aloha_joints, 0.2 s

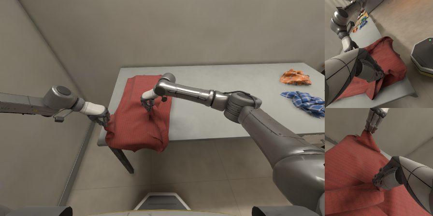R joints 63 24 -67 86 77 -53 -17, 638 86 863, 0 0 -100, 11 99 0, 0, tips 18 45 135, 28 51 135, 6 57 137, -11 51 131. L joints 84 82 -125 106 -23 28 77, 496 310 898, 1 0 -100, -15 99 0, 0, tips 18 -48 134, 23 -58 137, 5 -46 133, -11 -51 132. Torso joints 749. Base. Head 0 49. Camera 134 2 1445, 66 0 -75, 0 -100 0
[1.461, 1.427, -2.187, 1.848, -0.395, 0.489, 1.345, 0.00, 0.018, -0.048, 0.134, 0.023, -0.058, 0.137, 0.005, -0.046, 0.133, -0.011, -0.051, 0.132, 1.094, 0.425, -1.162, 1.500, 1.338, -0.932, -0.304, 0.00, 0.018, 0.045, 0.135, 0.028, 0.051, 0.135, 0.006, 0.057, 0.137, -0.011, 0.051, 0.131, 0.749, 0.000, 0.000, 0.000, -0.001, 0.849]

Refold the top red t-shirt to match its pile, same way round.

[1.503, 1.449, -2.203, 1.849, -0.411, 0.516, 1.378, 0.00, 0.020, -0.072, 0.123, 0.021, -0.038, 0.129, 0.006, -0.044, 0.131, -0.011, -0.051, 0.132, 1.091, 0.427, -1.167, 1.539, 1.288, -0.931, -0.223, 0.00, 0.021, 0.073, 0.123, 0.021, 0.038, 0.129, 0.006, 0.046, 0.132, -0.011, 0.052, 0.131, 0.749, 0.000, 0.000, 0.000, 0.000, 0.849]
